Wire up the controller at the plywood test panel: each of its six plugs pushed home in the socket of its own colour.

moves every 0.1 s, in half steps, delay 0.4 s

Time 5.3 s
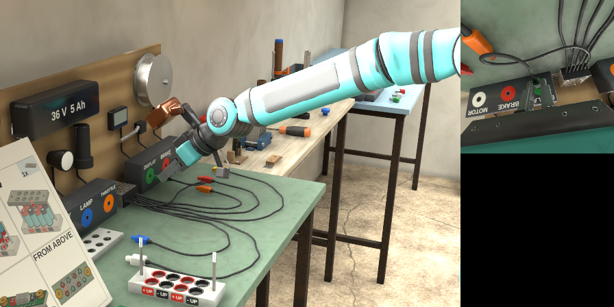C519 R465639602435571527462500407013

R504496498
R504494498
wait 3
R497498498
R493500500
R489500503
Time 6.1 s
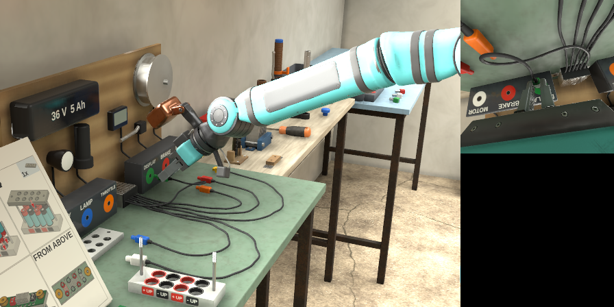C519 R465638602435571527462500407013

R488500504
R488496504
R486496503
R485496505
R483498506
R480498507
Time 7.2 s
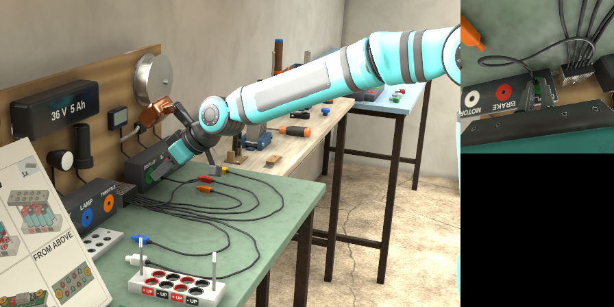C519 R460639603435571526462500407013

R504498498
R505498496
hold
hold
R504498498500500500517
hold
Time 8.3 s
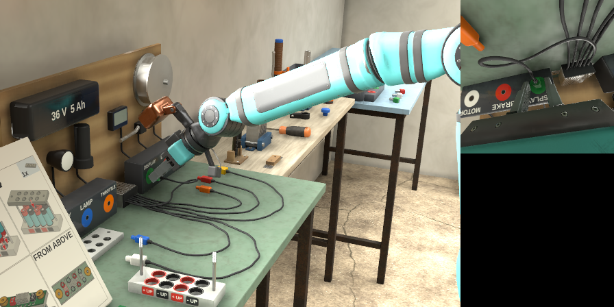C519 R461639603435571527462500407030

R518446446
R516450414500502500500
R510468390500504500500
R504484377500504500500
R499496373500504500500
R497500372500504500500
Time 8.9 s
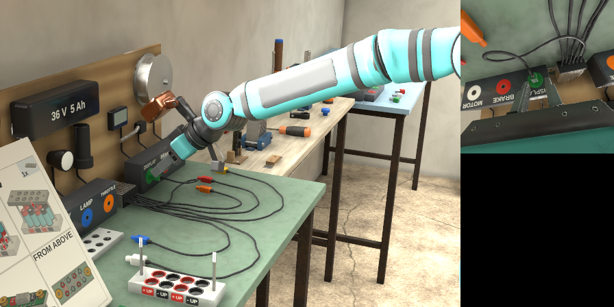C519 R463633600435571527462500407030

R497502372500504500500
R500502372499504502500
R500506372497504501500
R500512374497504501500
R501516382498504499500
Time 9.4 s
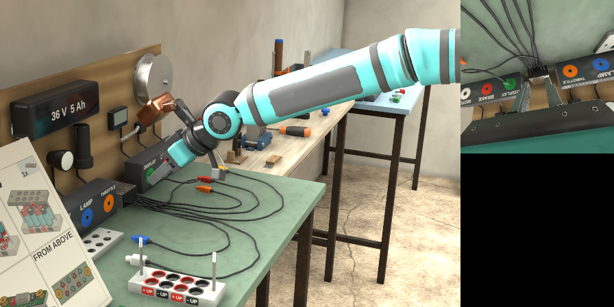C519 R463630575436571529459501409030

R502520394
R503518416500502500500
R504516439
R503510464
hold
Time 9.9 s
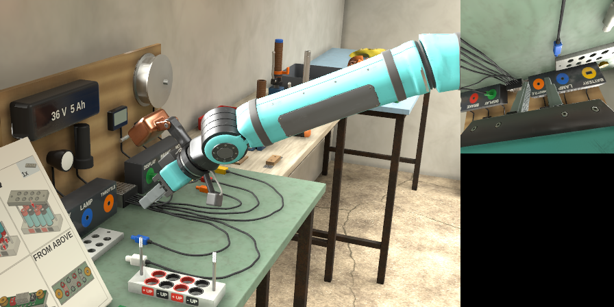C519 R463632548436571531456500410030

hold
hold
hold
hold
hold
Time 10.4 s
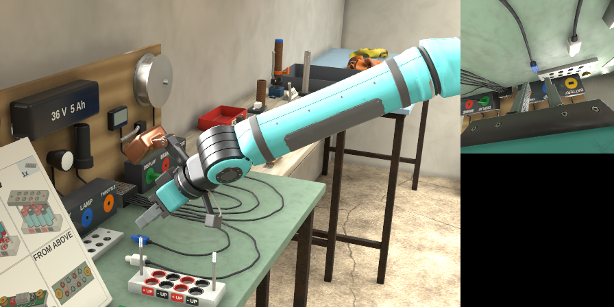C519 R463635535437571532455501411030

R503498502
hold
hold
R502496501
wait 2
R498514503
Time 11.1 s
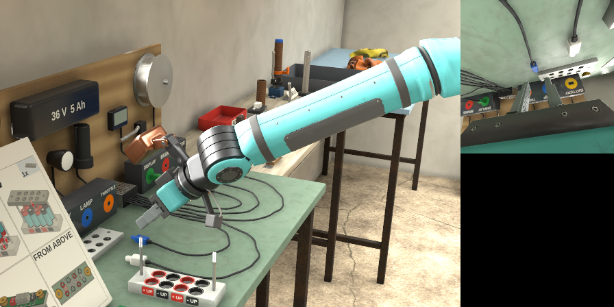C519 R463635535437571532455500410030

R495530504
R492544505
R492542505
R495536504
R498528503500500500493
R499516502
R500506500
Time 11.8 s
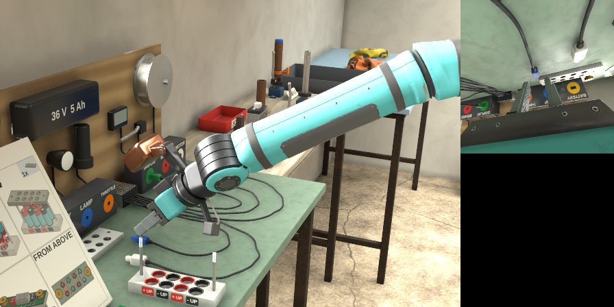C519 R462641536437571532455500410030

hold
hold
R502498501500500500477
hold
hold
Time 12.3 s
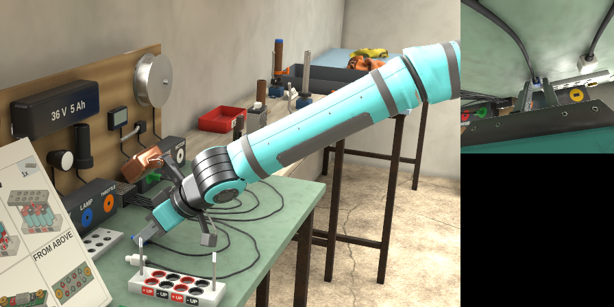C519 R461646536437571532455500410023

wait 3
R496472502
R486448503
R461430507499496502500
R436436511499492502500
R416464520500488500500
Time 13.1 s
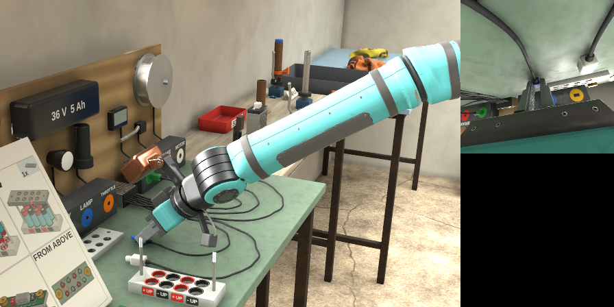C519 R461646536437571532455500410013

R412496522500488500500
R428516523
R450520517
R473512510
hold
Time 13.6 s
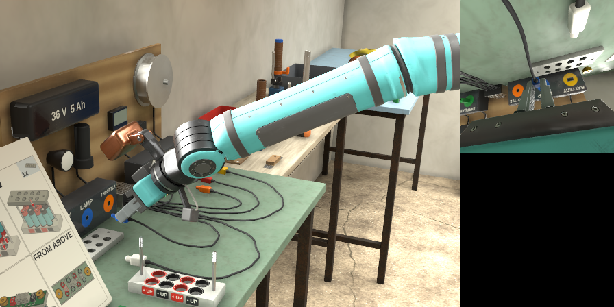C519 R450635539436571528460500408013

hold
hold
R499498502
R493498503
R490498506
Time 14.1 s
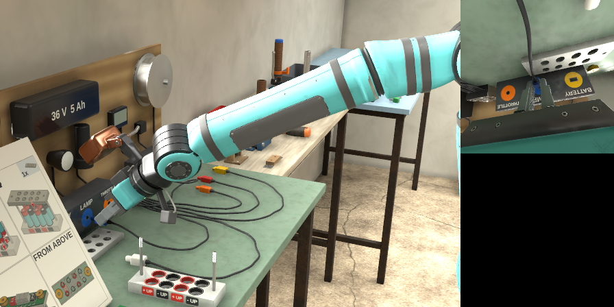C519 R441638541435571527462500408013

R490498506
R490496506
R490496506
R487496506
R483498509
R480498509
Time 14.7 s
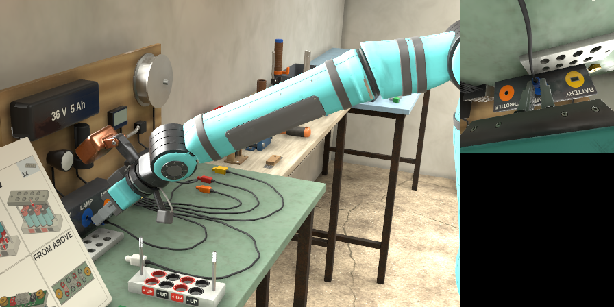C519 R439639542435571527462500408013

R478498510
hold
hold
hold
R496498502
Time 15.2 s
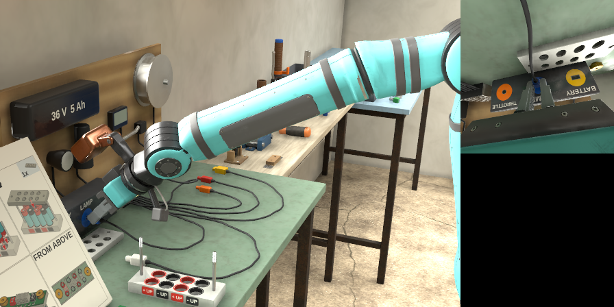C519 R436638543436572527462500408013

R504498500
R505498499
hold
hold
R504498500500500500517
hold
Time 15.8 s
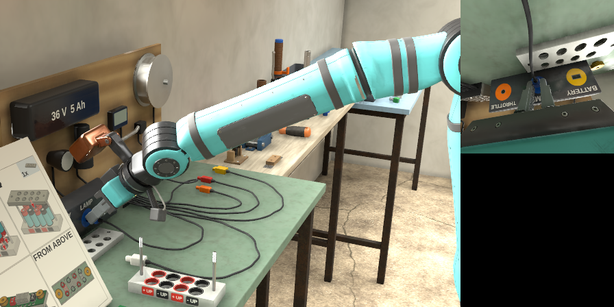C519 R436639543435571527462500408013

hold
hold
R504494500
R513474501
R528454507
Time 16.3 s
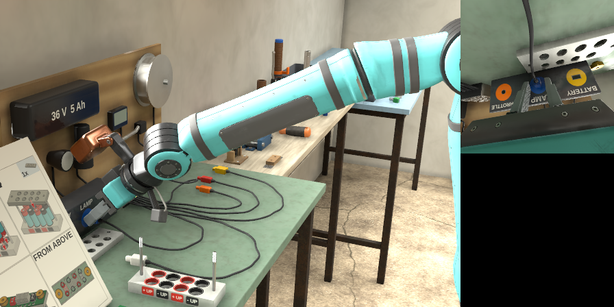C519 R436639543435571527462500407030

R551446528
R570452554500502500500
R584470578500504500500
R587484592
R586494598500504500500
R587498601500506500500
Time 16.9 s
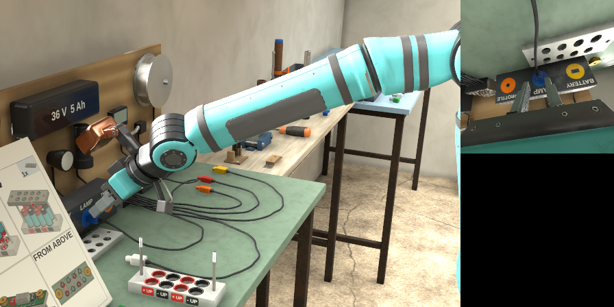C519 R440633545435571527462500407030

R587500601
R588500599500506500500
R586500598502506501500
R586502598503506499500
R586508598501506498500
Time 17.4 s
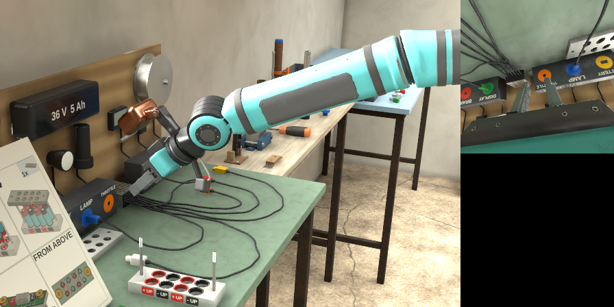C519 R458630563435571528460500408030

R586512598501506498500
R581516590
R576518580
R561518562500502500500
R545516545
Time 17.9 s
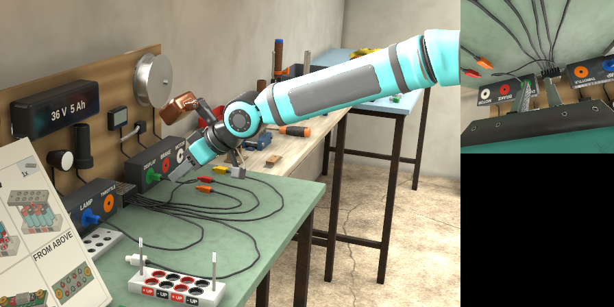C519 R476630585436571531456500410030

R526510527
hold
hold
hold
hold
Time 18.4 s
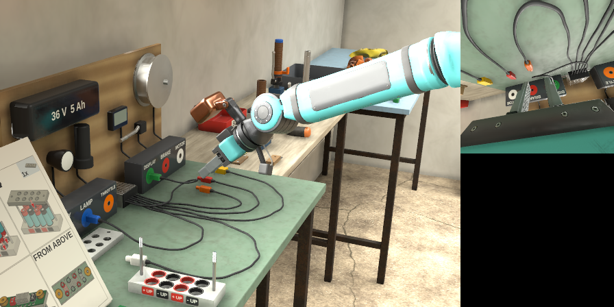C519 R491635601437571532454499411030

hold
hold
R502498497
hold
hold
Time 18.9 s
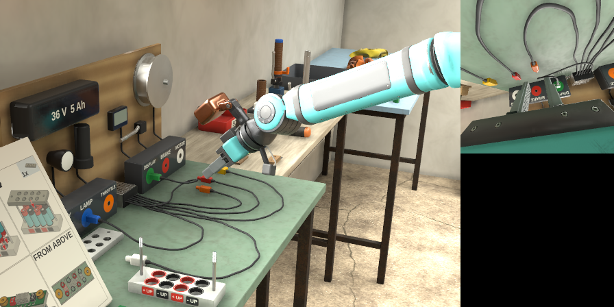C519 R492635603437571532454500411030

hold
R497514501
R495530501500498500500
R491544504
R491544504
R493536503
R496528502500500500493
R499516502
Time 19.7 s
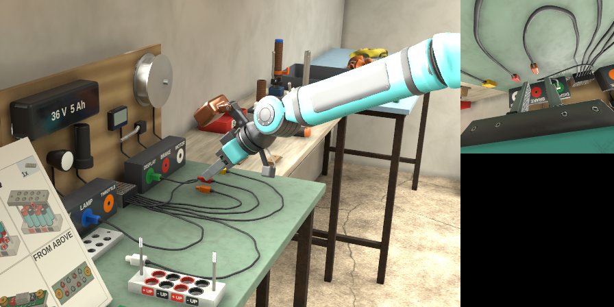C519 R492638603437571532454500411030

R500506500
hold
hold
R501498498500500500477
hold
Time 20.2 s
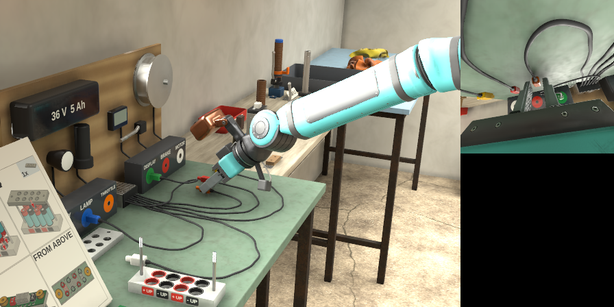C519 R490645603437571532455500411023

hold
hold
hold
hold
R521490492
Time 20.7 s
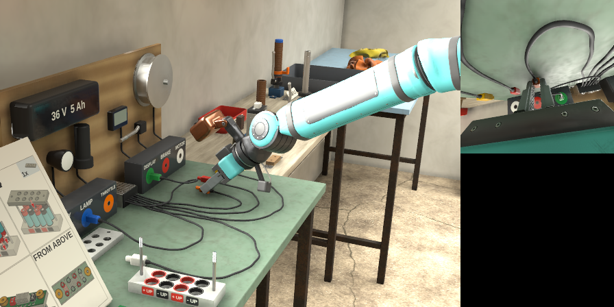C519 R490646603437571532455500411013

R538478483
R543456482502500501500
R532440482
R501430475
R473428459500498500500
R444442434500496500500
R425464416500494500500
R412486401500494500500
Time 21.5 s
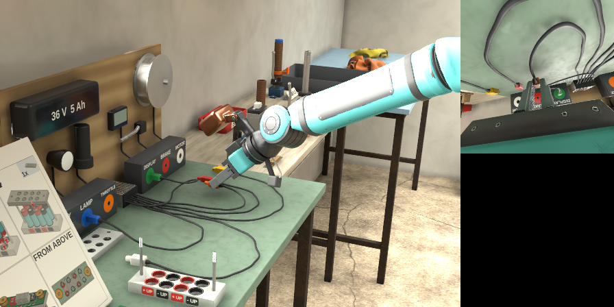C519 R496640601437570532455500411013

R408498396500494500500
R407502394499494502500
R407504394499494502500
R405508397499494502500
R404512403500494500500
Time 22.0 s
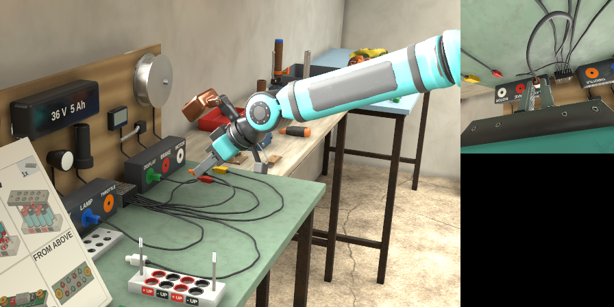C519 R484630587437571531457500410013

R402522423
R406532446497496501500
R424534476
R449530495499498502500
R475518504
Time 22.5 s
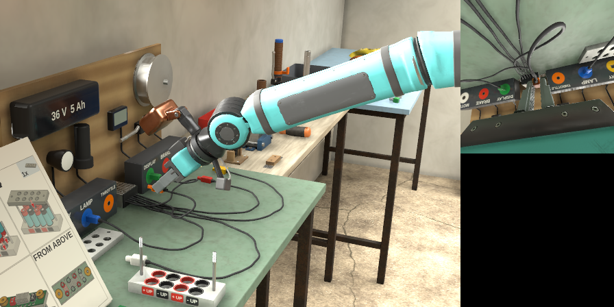C519 R464632566435571528460501408013

R491506504
hold
R502498501
hold
hold
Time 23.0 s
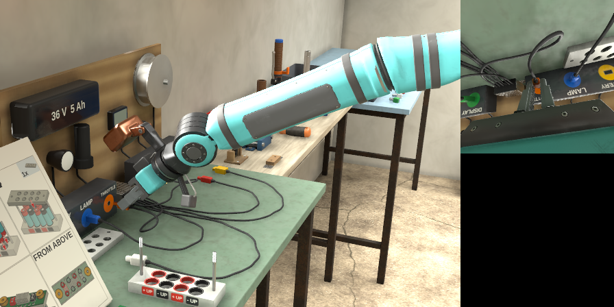C519 R449638559435571527462500407013

hold
hold
R503498502
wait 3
R496496502
R491496504
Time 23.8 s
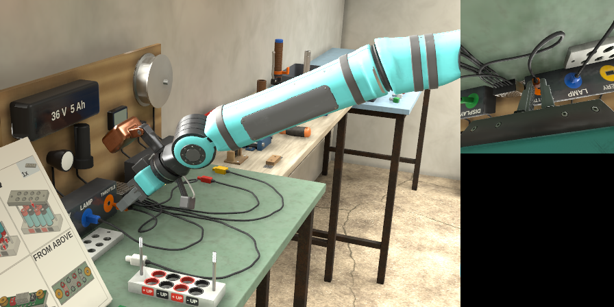C519 R448639560435571527462500407013

R488496504
R488496504
R490496506
R490496506
R487498506
R482498508
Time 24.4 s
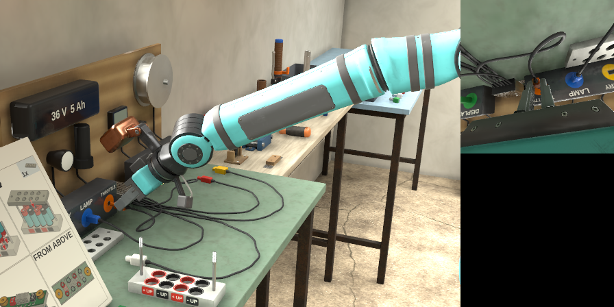C519 R447639560435571527462500407013

R479498508
R479498508
hold
R487498506
hold
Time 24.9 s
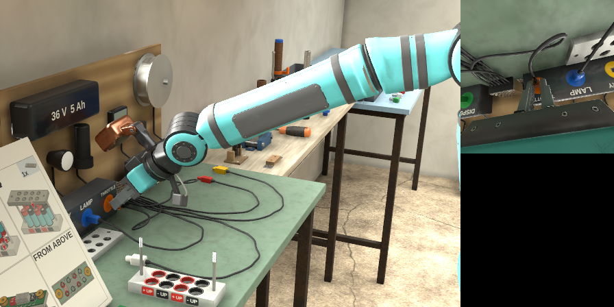C519 R444639561435571527462500407013

hold
R496498502
R503498499
R504498498
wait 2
R503496499500500500517
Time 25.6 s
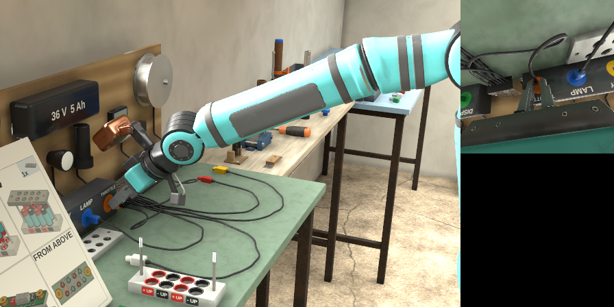C519 R443639562435572526462500407013

hold
hold
hold
R504494500
R515476502
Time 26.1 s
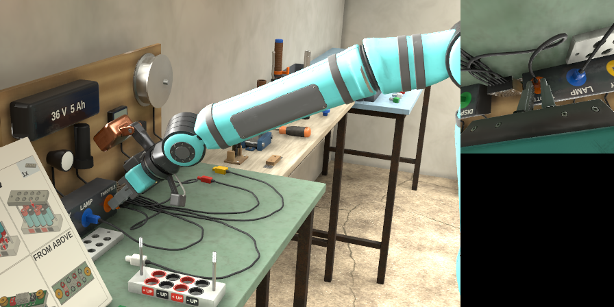C519 R444639562435571527462500407025

R530454508
R554446534500502500500
R572452564
R581472590500504500500
R585486604
R584496608500504500500
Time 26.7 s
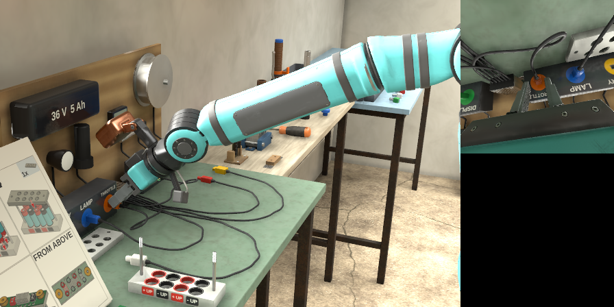C519 R446636562435571527462500407030

R584498608500504500500
R584500608500504500500
R583502610502506501500
R584506608
R585510607
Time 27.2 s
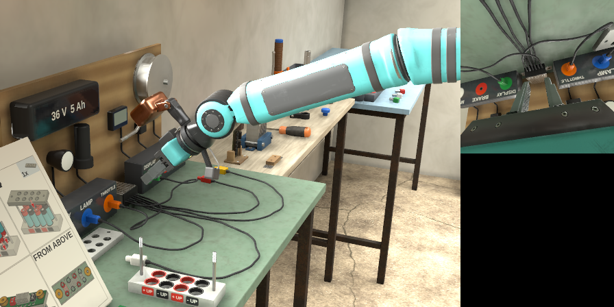C519 R462630580435571528460500408030

R582516600501504498500
R574520591
R559520573501504498500
R545518553
R528510528
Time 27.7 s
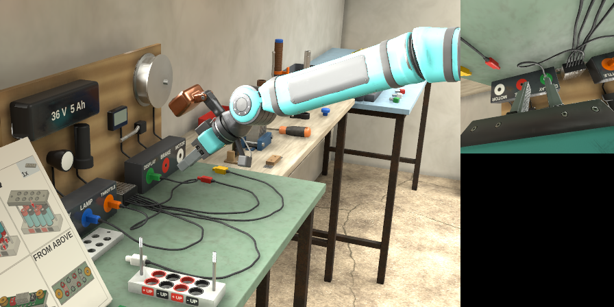C519 R480631603435570530458499409030

R514504511
hold
hold
hold
hold
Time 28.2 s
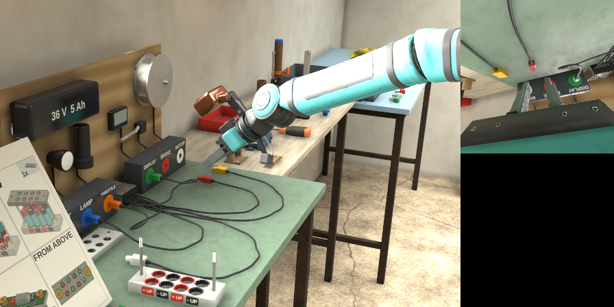C519 R492635618436571531456500410030

hold
R499496497
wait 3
R498514499500502500500
R497532501
R495544501500504500500
R493544503
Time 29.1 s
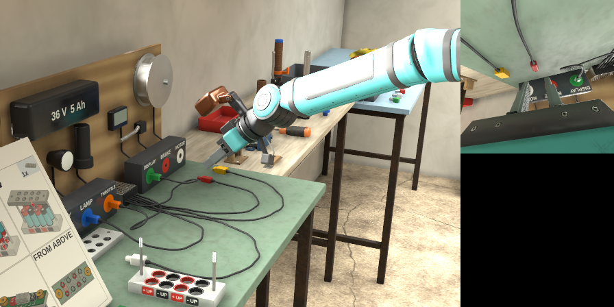C519 R492635619437571531456500410030

R495536501
R497528501500500500493
R500516500
R500506500
hold
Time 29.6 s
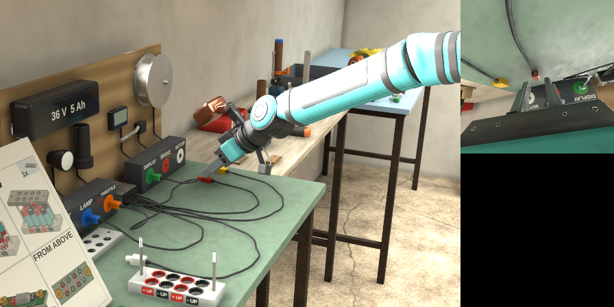C519 R491642619437571532454500411030

R501498498
R501498498500500500477
hold
hold
hold
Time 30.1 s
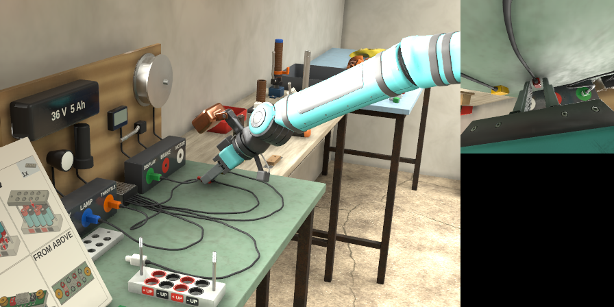C519 R490646620437571532454500411023

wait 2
R497474498
R490452497
R469432493502494501500
R448434490500490500500
R430462493500488500500
R424494499500488500500
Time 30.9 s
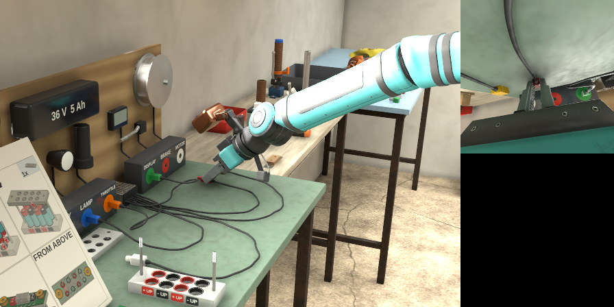C519 R490645620437571532454500411013

R435518503
R455520506499494502500
R478512506
hold
hold
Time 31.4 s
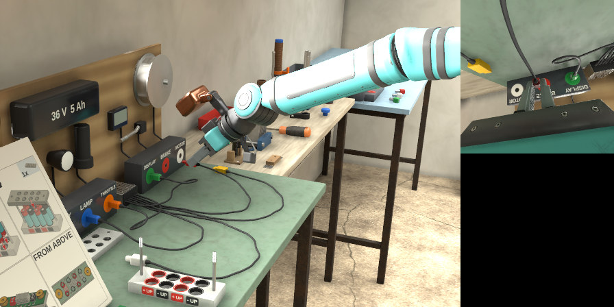C519 R479636619436571528460500408013

R501498498
hold
hold
R496498500
R492496502503500499500
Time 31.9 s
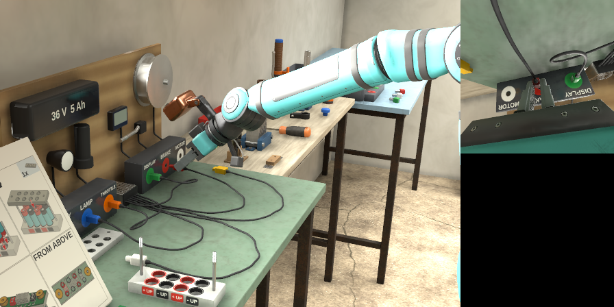C519 R473639620435571526462499407013

R489498503
R489496503
R489496503
R486496503
R484496504
R483496506
R479498508
